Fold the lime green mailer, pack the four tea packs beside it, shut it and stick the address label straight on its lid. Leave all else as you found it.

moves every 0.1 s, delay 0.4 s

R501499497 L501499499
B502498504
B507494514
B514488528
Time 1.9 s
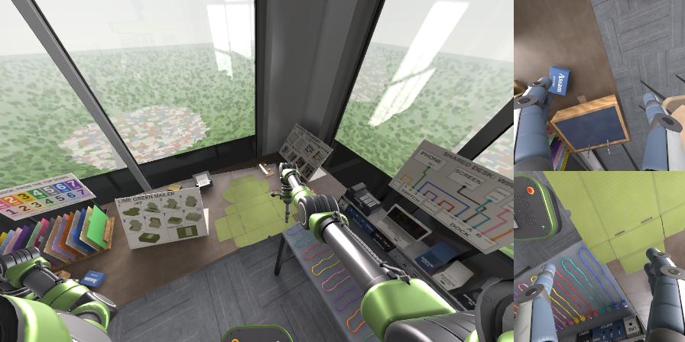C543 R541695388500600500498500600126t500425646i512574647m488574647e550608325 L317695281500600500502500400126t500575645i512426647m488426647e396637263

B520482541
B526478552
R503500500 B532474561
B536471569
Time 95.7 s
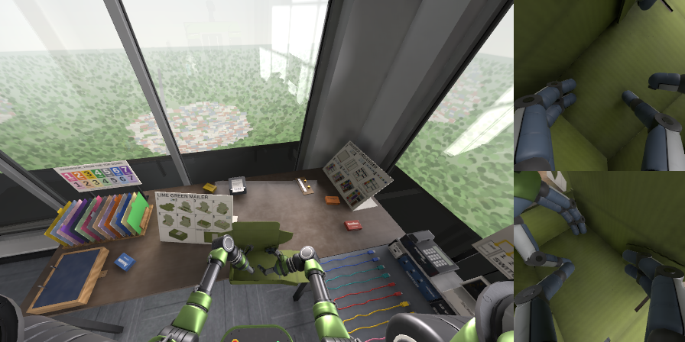C543 R513726333432559544557503582071t500454646i512541647m488544647e558656246 L490733332523594525565504424066t500542646i512459647m488459647e449656250

R530501482500502493500
R544503480503502490500i500503500
R552504485507500488500
R557504492512497486500i500502500 Lt500501500
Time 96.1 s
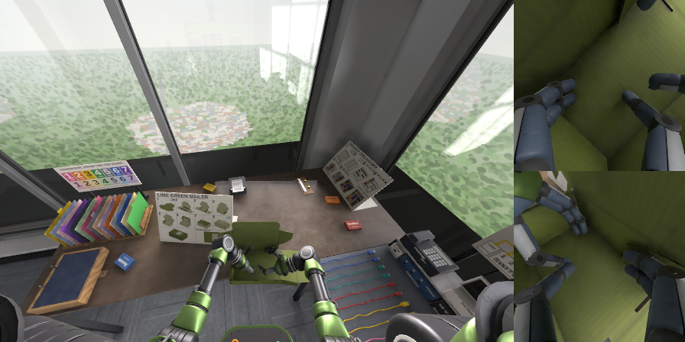C543 R514726333433559544556503583072t500454646i512543646m488544647e558656245 L490733332523594525565504424066t500542646i512459647m488459647e449656250

R561502494515494485500i500500501
R565498491517492485500i500499500
R567493486517491485500
R569489483518491485500t500498500i500499500 Lt500499500m500498501
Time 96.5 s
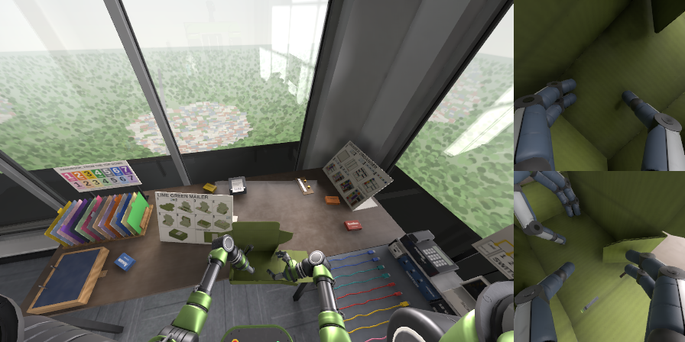C543 R529727328440563549557490582072t500456646i512545646m488544647e556656238 L490733332523594525565504424066t500542646i512459647m488459647e449656250

R564488480517490485500
R542490471515488487500
R515494462512485490500
R491497459508483493500t500501500
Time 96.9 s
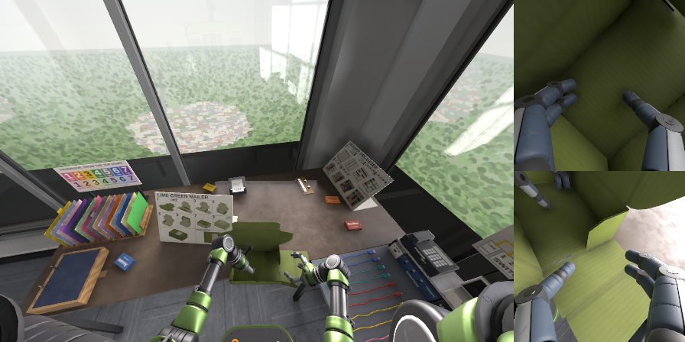C543 R553725324446562557544464582073t500455646i512545646m488544647e553656236 L490733332523594525565505424066t500542645i512459647m488459646e449656250

R477498464506482495500
R466499479504482496500
R460499496502483496500
R466499516502485496500 Lt500500501
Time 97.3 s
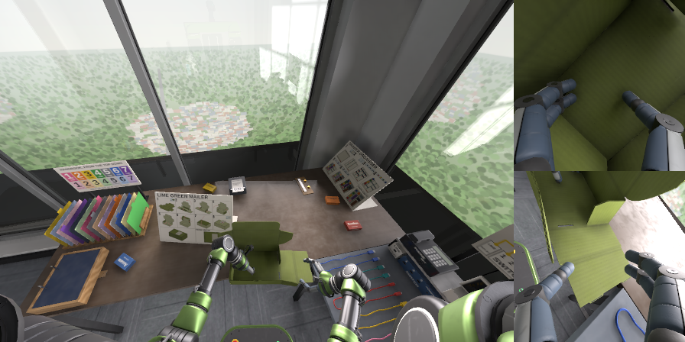C543 R559723315444560557529450582073t500454646i512545647m488544647e547655231 L490733332523594525565505424066t500542645i512459647m488459646e449656250

R477498531503487495500
R486498540504489495500
R487498542505490495500
R481498538506488495500
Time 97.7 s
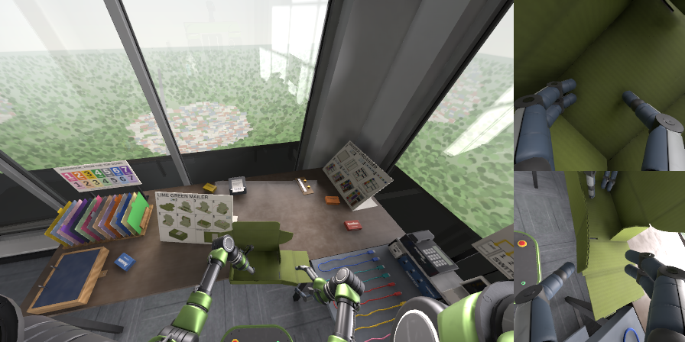C543 R548723311437561548511446583073t500455646i512545647m488544647e548654226 L491733332523594526565505424066t500542645i512459647m488459646e449656250

R472498533507487495500
R465499525506485496500
R460499517504484497500
R458500508501483498500
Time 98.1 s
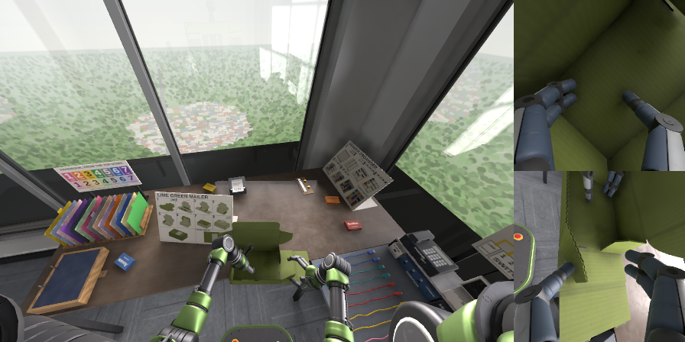C543 R543722323435563543497442581073t500454646i512545647m488544647e554656234 L490733332523594525565504424066t500542645i512459647m488459646e449656250

R457500501499483499500
R460501493498481499500
R464501487497480499500
R470501482497478500500t500501499
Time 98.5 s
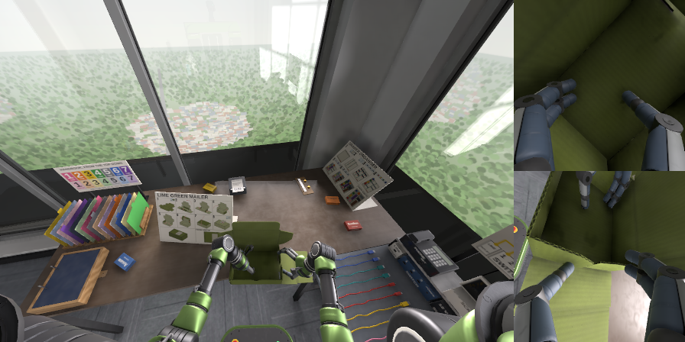C543 R531722329431564534481438576073t500454646i512545647m488544647e557656240 L490733332523594525565504424066t500542645i512459647m488459646e449656250

R476501481497479502500
R484501484497485502500 Lm500498501
hold
R496500496499497501500t500499500
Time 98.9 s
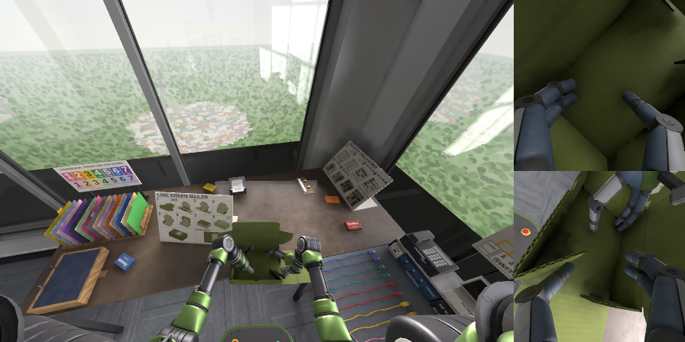C543 R519722326426565517464440572072t500455646i512545647m488544647e558656245 L490733332523594525565504424066t500542645i512459647m488459646e449656250

hold
Rt500499501
hold
R500501499500501500500
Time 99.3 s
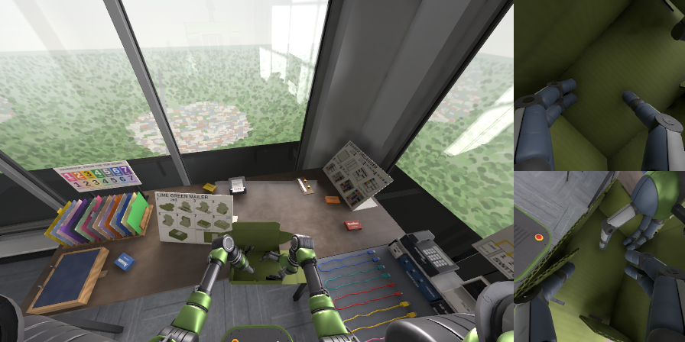C543 R515722321424564505455441567072t500455645i512545647m488544647e557656247 L490733331523594525565504424066t500542645i512459647m488459646e449656250

hold
R505498504501505499500 Lt500499501
R513494512504512498500
R524491519506518497500
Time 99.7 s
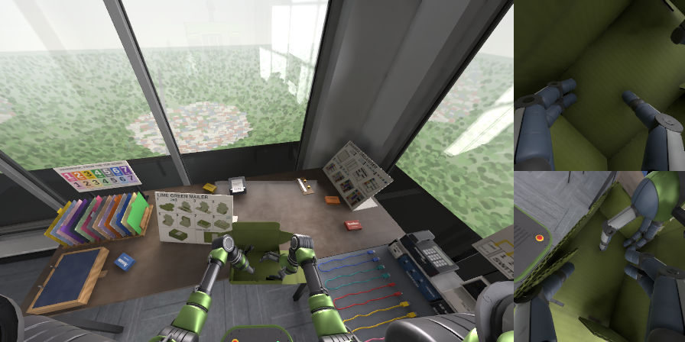C543 R515722321423564505455441567073t500454646i512545647m488544647e557656247 L490733331523594525565504424066t500542645i512459647m488459646e449656250

R532490521507522497500
R540492516505524498500
R546495509502525500500
R550499500499524502500 Lm500498501
R551502492496524503500
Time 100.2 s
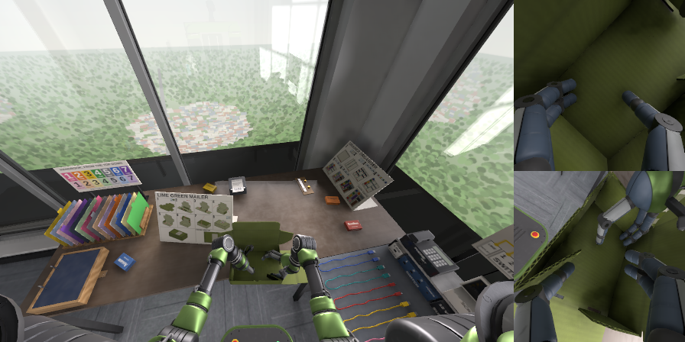C543 R520721325426565517462439570073t500455646i512545647m488544647e558656243 L491733331523594525565504424066t500542646i512459647m488459647e449656250

R550505484494523504500
R549507478492523504500
R548509473490523505500
R547509471490522505500
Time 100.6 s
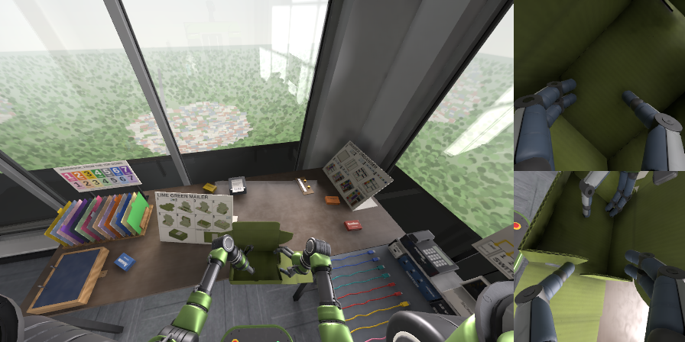C543 R535719329433565537482438576073t500455646i512545647m488544647e556656237 L490733332523594525565504424066t500542646i512459647m488459647e449656250

R538508475491519504500
R524505484
hold
hold
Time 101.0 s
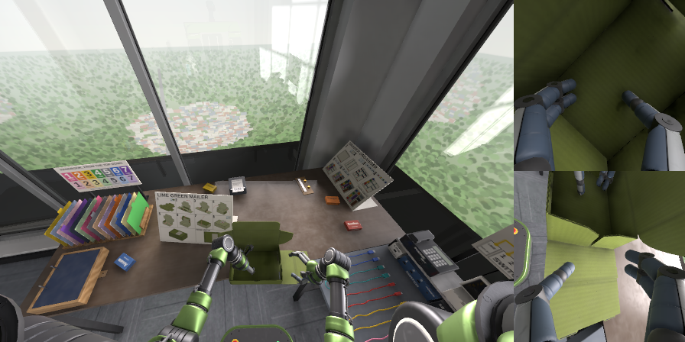C543 R553722321442565548508446584073t500455646i512545647m488544647e552656233 L490733332523594525565504424066t500542646i512459647m488459647e449656250

Lt500501500
hold
hold
hold
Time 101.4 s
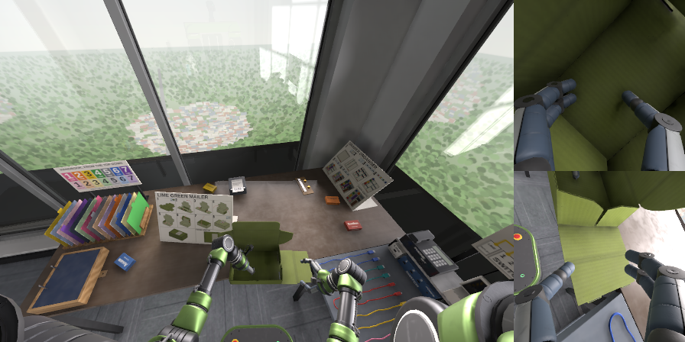C543 R559723317445567551518450585073t500455646i512545647m488544647e550655232 L490733332523594525565504424066t500542646i512459647m488459647e449656250

R500500501
R500500502 Lt500500501
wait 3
R505506494501506502500
R510511488503512504500
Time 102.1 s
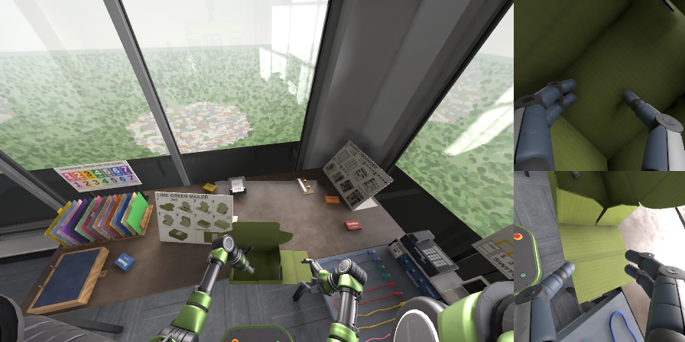C543 R559723317446567551518450585073t500455646i512545647m488544647e550655232 L490733332523594525565505424066t500542645i512459647m488459647e449656250

R513517483504517505500
R514519484505518505500
R512524487505519505500
R510526493505518504500
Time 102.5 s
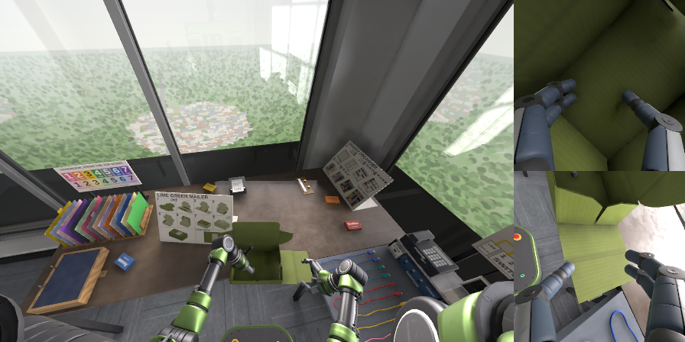C543 R560724316447565554523450583073t500455646i512545647m488544647e549655231 L490733332523594525565504424066t500542646i512459647m488459647e449656250

R506520504506515503500
R503511516507511501500
R502504525508508500500
R501499527508506500500
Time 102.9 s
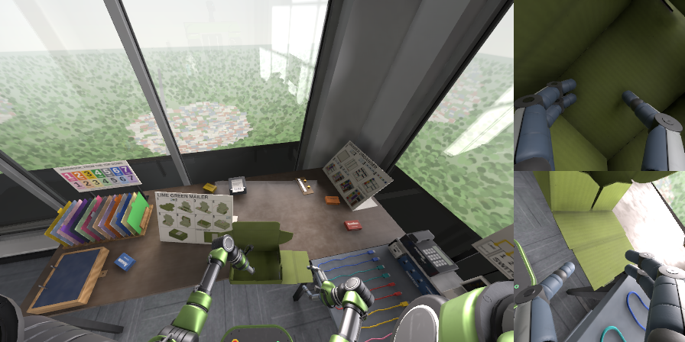C543 R565731312456559567542447574073t500455646i512545647m488544647e544654229 L490733332523594525565504424066t500542646i512459647m488459647e449656250

R502488522504505502500
R503477514499504503500
R503467509495504505500
R500464505493503505500
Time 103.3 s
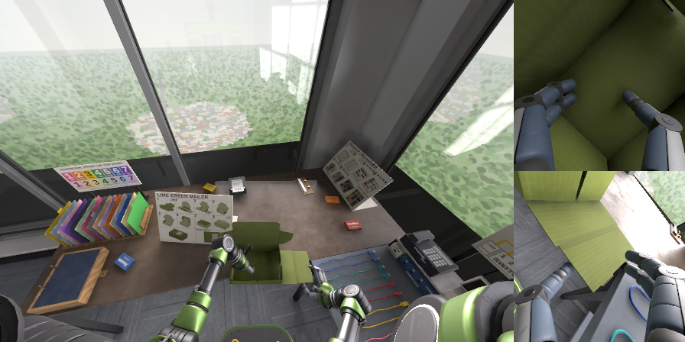C543 R566733318463552577550442564073t500455646i512545647m488544647e544654230 L490733332523594525565504424066t500542646i512459647m488459647e449656250

R494464503493502506500
R488465503493500506500t500501500 Lt500501500
R482467503493499504500
R478469503493498502500t500502500
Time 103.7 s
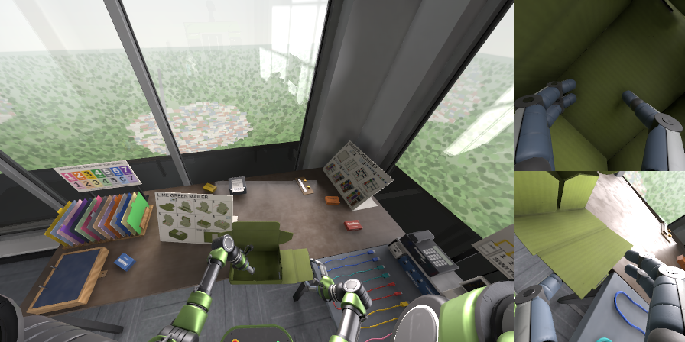C543 R567725322464553577555446563074t500454646i512545647m488544647e544654229 L490733332523594525565504424066t500542646i512459647m488459647e449656250

R474473504492496497500
R471478504490494493500
R469484505489493488500
R468489504490492485500t500500499
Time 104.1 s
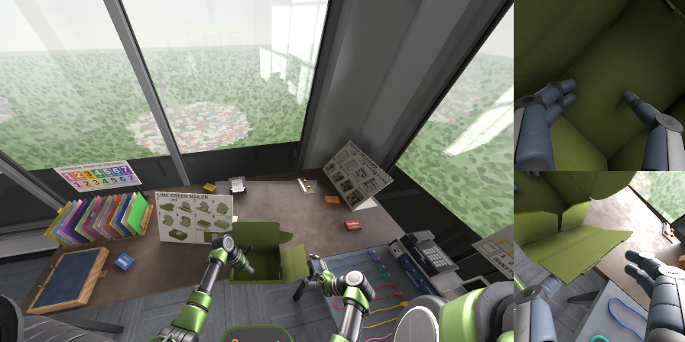C543 R562714322462557572557454567073t500454646i512545647m488544647e544654226 L490733332523594525565505424066t500542645i512459647m488459646e449656250

R469496502495487483500
R471503499500482481500 Lt500500501
R473508498504478480500t500499500
R474510497506476480500
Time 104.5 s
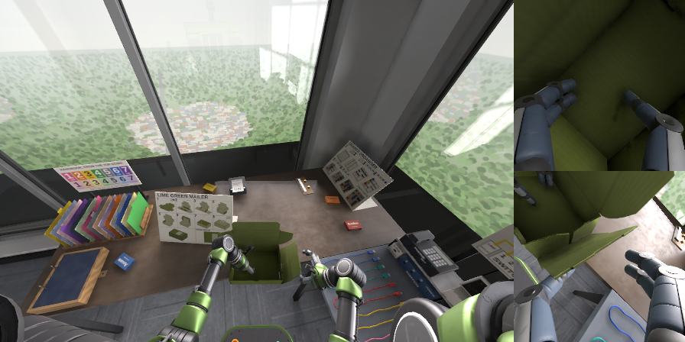C543 R553709323464569563548456576072t500456645i512545647m488544647e549654223 L490733332523594525565505424066t500542645i512459647m488459646e449656250

R477509498506473482500t500498501
R479507499504471484500
R481505501503469485500i500499500
R482505501502469485500
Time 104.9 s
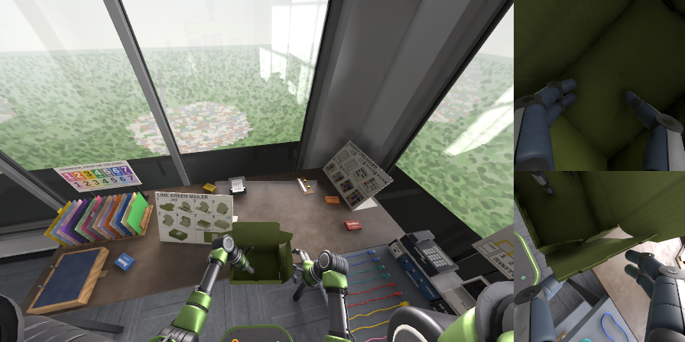C543 R544710323467576556520447583072t500456645i512545647m488544647e554653221 L490733332523594525565504424066t500542645i512459647m488459647e449656250

R484505502502469484500
R485505503502469484500
R485505503502469483500i500498500
R485506503502470483500
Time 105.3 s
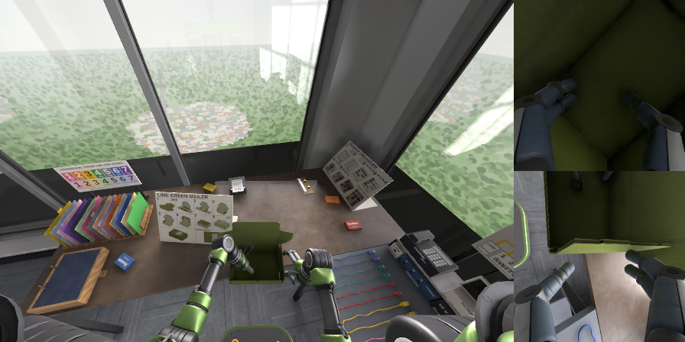C543 R538712322463579548483443580073t500454646i512545647m488544647e558654224 L490733332523594525565504424066t500542645i512459647m488459647e449656250

R485507504502470482500i500498500
R485507506502471481500
R485507507502471480500i500498500
R485509507502471480500
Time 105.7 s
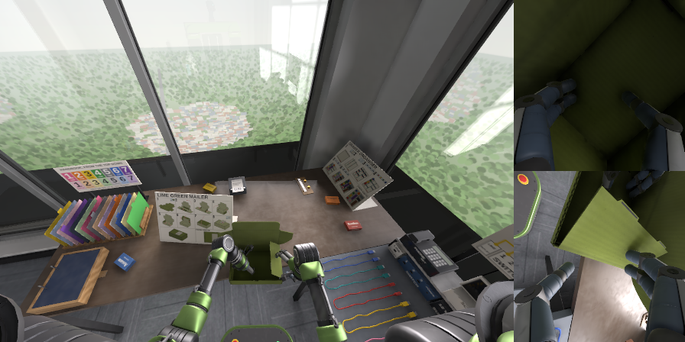C543 R532714323464586537444449565073t500454646i512545646m488544647e560655229 L490733332523594525565504424066t500542645i512459647m488459647e449656250

R488515507502473480500
R493522507502476481500
R500527506501478481500
R506527506501479480500i500500501
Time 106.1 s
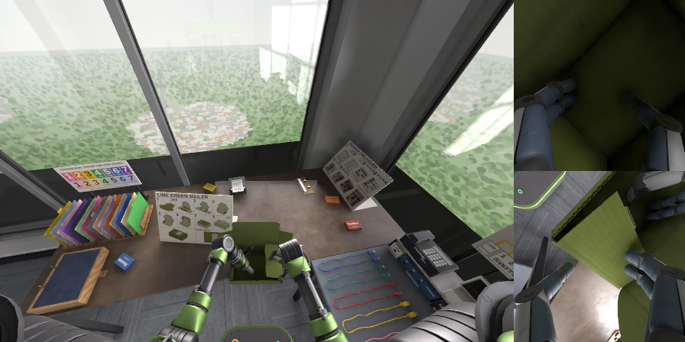C543 R529716324471591530420460544073t500454646i512544646m488544647e561656236 L490733332523594525565504424066t500542646i512459647m488459647e449656250

R512524506502478478500 Lt500501500
R515519505502479478500
R513513504502484483500
hold
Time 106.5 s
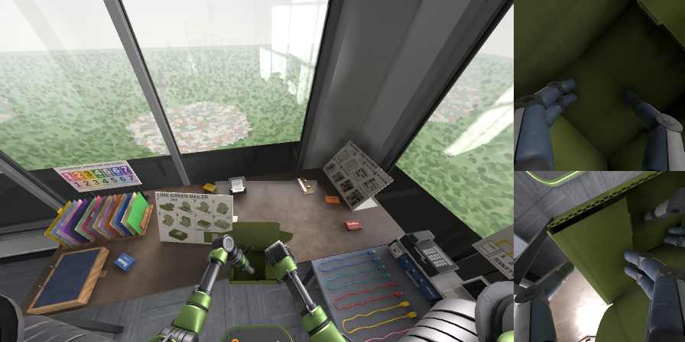C543 R528724326484595525405479521073t500454646i512544646m488544647e560656240 L491733332523594525565504424066t500542646i512459647m488459647e449656250

Lt500500501
Lm500497501
hold
Ri500497500
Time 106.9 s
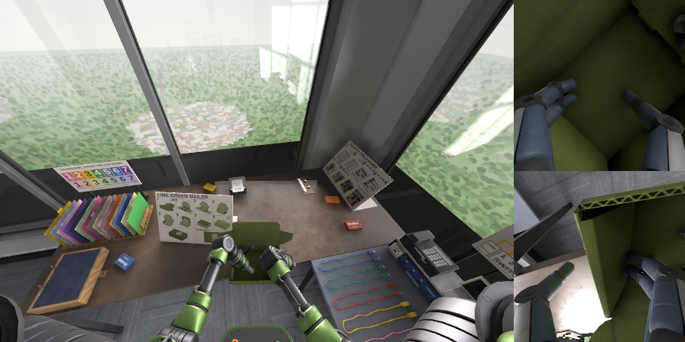C543 R532729328498597525400498502074t500454646i512545647m488544647e559656242 L491733332523594525565505424066t500543645i512459647m488459646e449656250

Rt500505500i500500499m500495500
R501502500500499499500i500501500
R502502501500498498500m500495500
Rt500505500m500501500 Lt500500501
R501501501t500505500m500501500 Lm500497502
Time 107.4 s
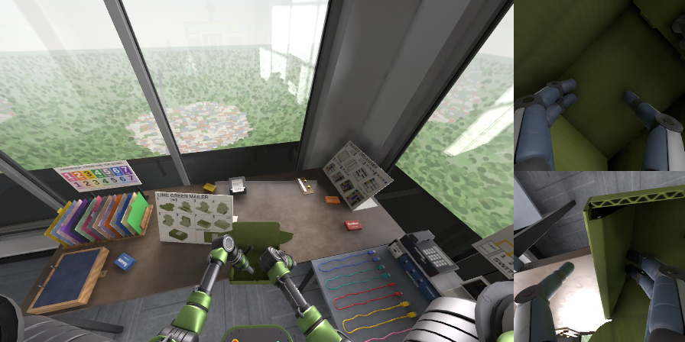C543 R533729328499597526400499501073t500454646i512545647m488544647e559656242 L491733332523594525565504424066t500542645i512459647m488459646e449656250

R500501500t500505500
Rt500505500i500500499
R499501500t500505500i500500499 Lm500496501
Rt500505500i500499500
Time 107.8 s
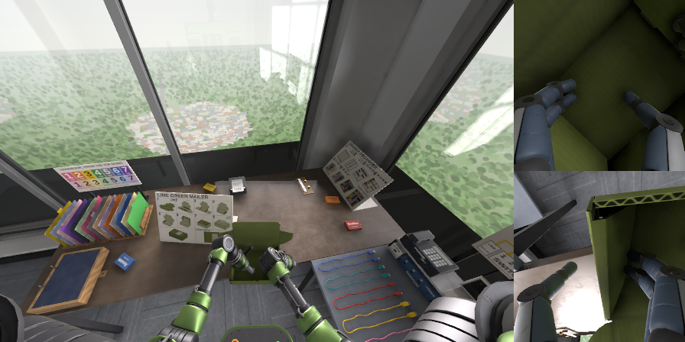C543 R533729328500597526400500499068t500460646i512547647m488543647e559656242 L491733332523594525565504424066t500542646i512459647m488459646e449656250

Rt500505500i500500501
Rt500506500
R499501500t500506499
Rt500506500
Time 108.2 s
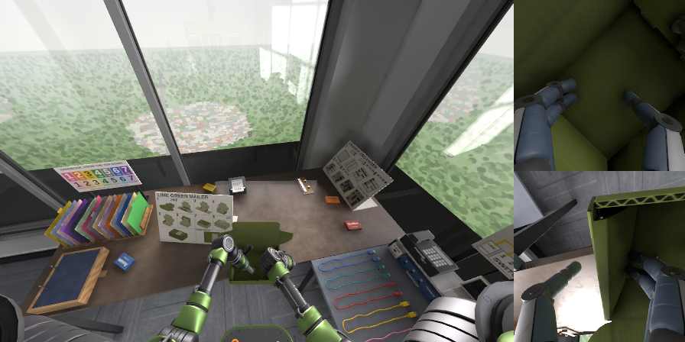C543 R533729328500597526400500499062t500466646i512548646m488544646e559656242 L491733332523594525565505424066t500542646i512459647m488459647e449656250

Rt500505500i500500499 Lt500500499
Rt500505500i500501500 Lm500496500
R499500501t500505500
Rt500505500 Lt500500501
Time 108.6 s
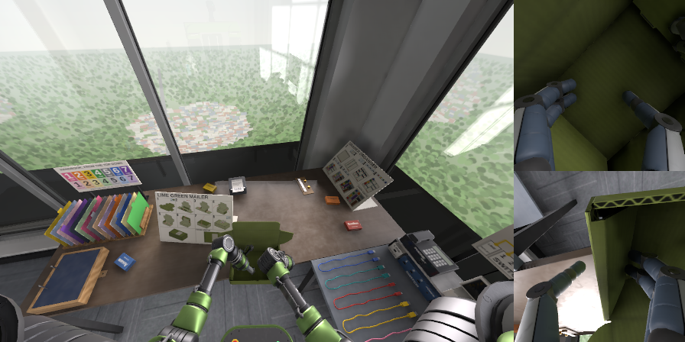C543 R533729328500597526400500499056t500473645i512548647m488544646e559656242 L491733332523594525565504424066t500542646i512459647m488459647e449656250

Rt500505500
Rt500505500
Rt500505500
R499501500t500505500
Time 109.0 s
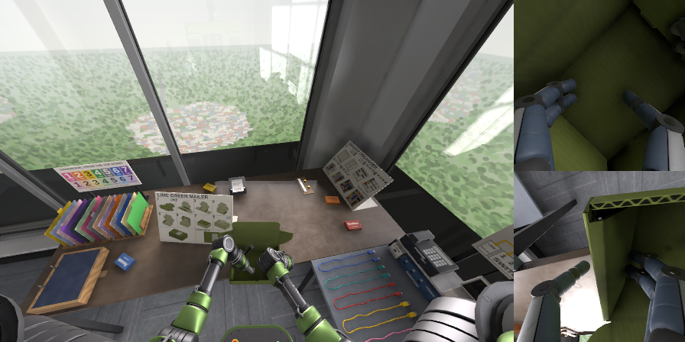C543 R532729328500597526400500499051t500479646i512550647m488544646e559656242 L491733332523594526565505424066t500542645i512459647m488459646e449656250

Rt500505500
Rt500505500 Lm500497502
Rt500505500
Rt500505498i500496500m500495500
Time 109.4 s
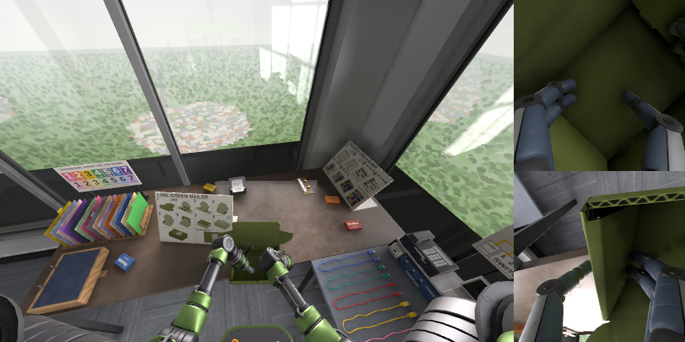C543 R532729328500597526400500499045t500485646i512550647m488544646e559656242 L491733332523594525565504424066t500542645i512459647m488459646e449656250

R499501500t500513493i500487500m500487499
Rt500521487i500480499m500479498
R500500501t500522486i500481498m500479497 Lt500500501
R500499501t500525487i500485498m500482497
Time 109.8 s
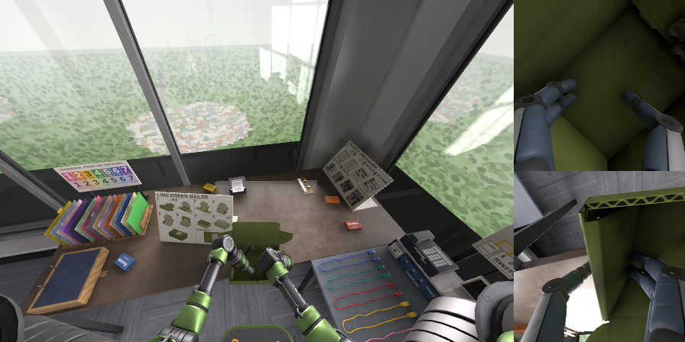C543 R532729328500597526400500499040t500489646i512549647m488544646e559656242 L490733332523594525565505424066t500542645i512459647m488459647e449656250

R500498501t500525487m500486497 Lm500497501
R500498500t500524488
R500498500i500490498
R500498501m500485496
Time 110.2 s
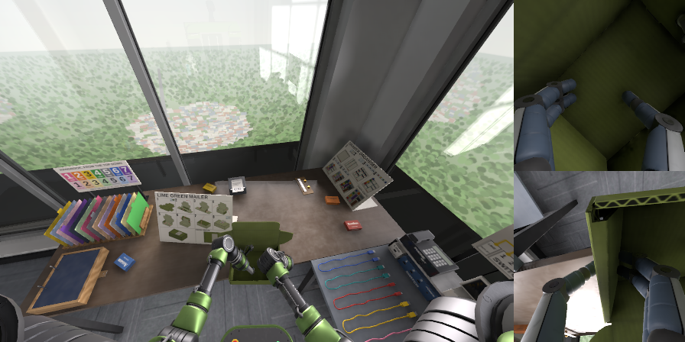C543 R532730328500597526400501499021t500495643i512534646m488532646e558656242 L490733331523594525565505424066t500542646i512459647m488459647e448656250

R500498501m500484496
R501498501
R501498500 Lt500501500m500497500
R502498500t500519488i500488498m500483496
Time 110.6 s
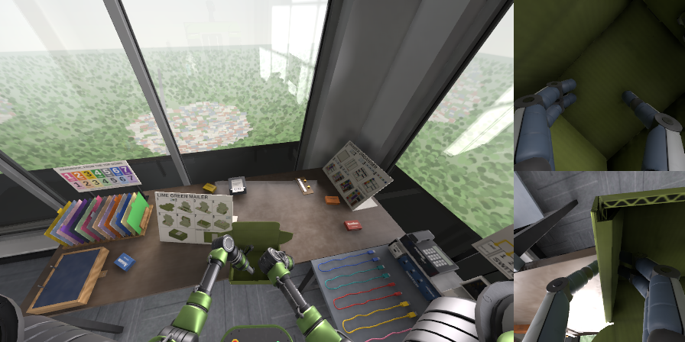C543 R533730328500597526400501499019t500497643i512535646m488532646e559656242 L490733331523594525565505424066t500542646i512459647m488459647e449656250

R502498500
R502498500t500520489i500486498m500480496
R502498500
hold
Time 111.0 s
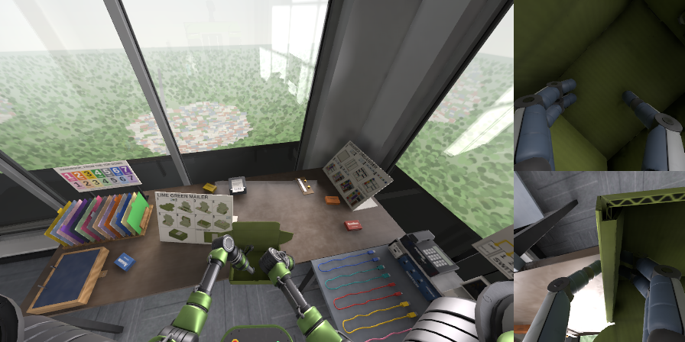C543 R534730328500597526400500499018t500499643i512535646m488533646e559656241 L490733331523594525565504424066t500542645i512459647m488459646e449656250

Rt500520489i500485497m500479495 Lt500500501m500497501
hold
Ri500486497m500480495 Lm500497502
Rm500480495
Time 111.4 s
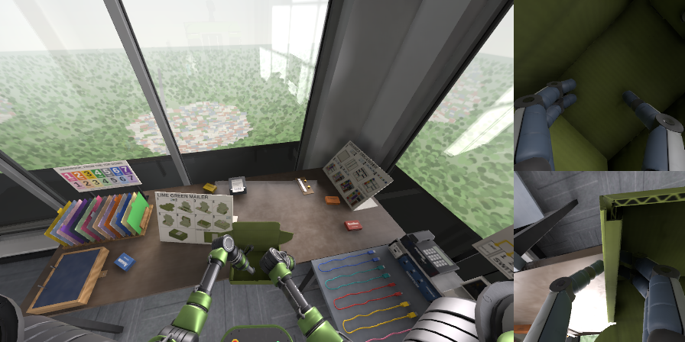C543 R535730328500597526400500499014t500501643i512533646m488531646e560656241 L491733331523594525565504424066t500542645i512459647m488459646e449656250

Ri500488497
Rm500484495
hold
R500498500
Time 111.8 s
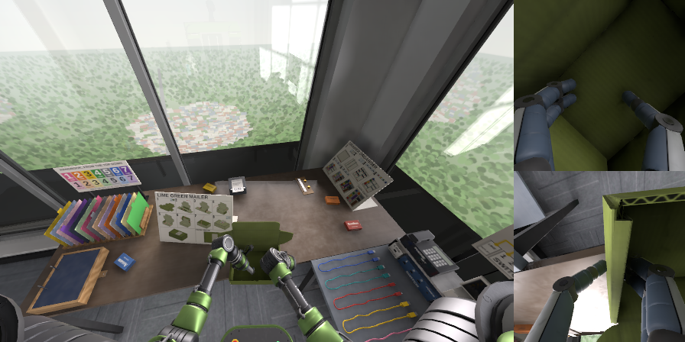C543 R535730328500597526400501499004t500504643i512526645m488525645e559656241 L490733331523594525565504424066t500542645i512459647m488459646e449656250

R501498500
hold
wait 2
Rt500515490i500489497m500484495
L500505499m500496501
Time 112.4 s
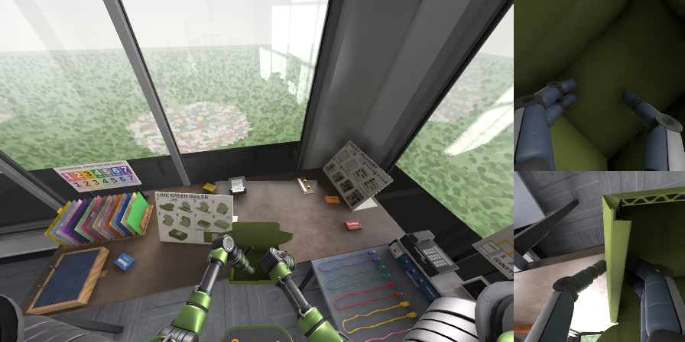C543 R535730328500597526400501499004t500504643i512525645m488525646e560656241 L490733331523594525565505424066t500542646i512459647m488459647e449656250

L502498500500500500500
L503489500501501499500
L502476500502501498500
R500500499 L500461498504501497500m500501499
L498445495505500496500m500503499
L496438493505498495500t500500499
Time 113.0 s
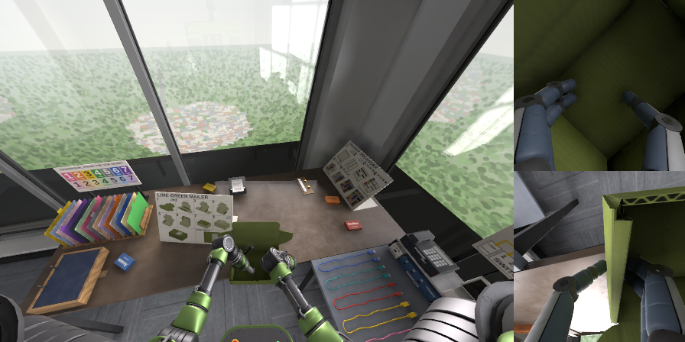C543 R536729328500597526400501499004t500504643i512525645m488525646e560656240 L491732331523594525565504424067t500542646i512459647m488457648e449656249

Rt500514491i500488496 L494436493504495495500
R502500500 L488447492501490496500
R506500502 L477466490498484497500
R512500505500499500500 L464484487495478497500
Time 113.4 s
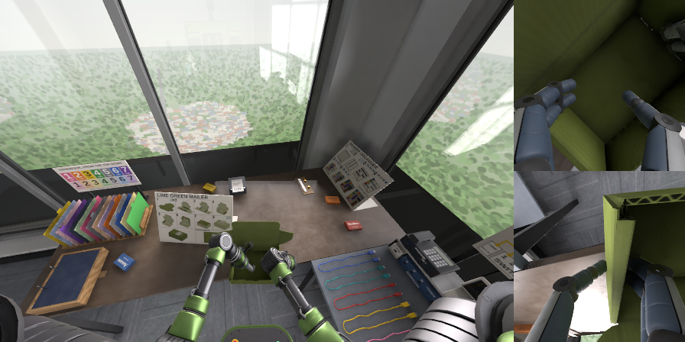C543 R536730328500597526400500499004t500504643i512525645m488525646e560656240 L490715330527591530566505425067t500542646i512459647m488458647e448656243

R519500509500498500500 L455495485493474497500
R527500513500497500500 L451500483493473497500
R533500517500496500500 L451501484493473498500
R538499522500495500500t500513492 L454501485493475498500
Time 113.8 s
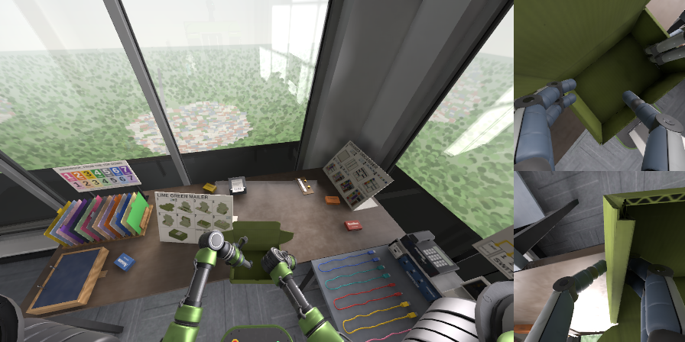C543 R537730328500597526400500499004t500504643i512525645m488525646e560656240 L484704328526591533576502435067t500542645i512459647m488459647e447656235

R542499526501495500500 L458501487493477499500
R544499531501495499500 L466501489495482499500
R543500534501495499500 L479500493497488500500
R541500536500495499500
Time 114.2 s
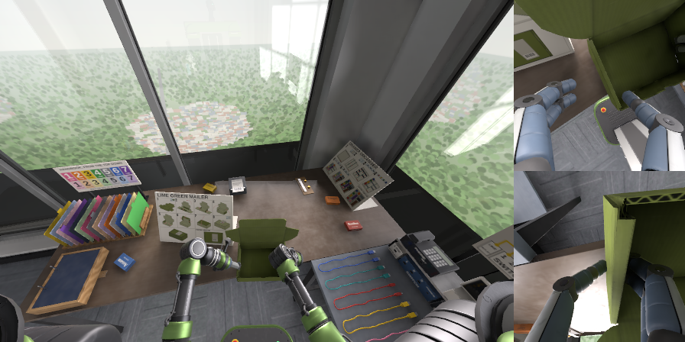C543 R548730335498597525400500494004t500504643i512525645m488525646e559656240 L467705323519593531593494463067t500542645i512459647m488459647e449655227

R539499539500495499500 L497499498
R537499540500495500500
R535499541501496500500
R531499539501497500500
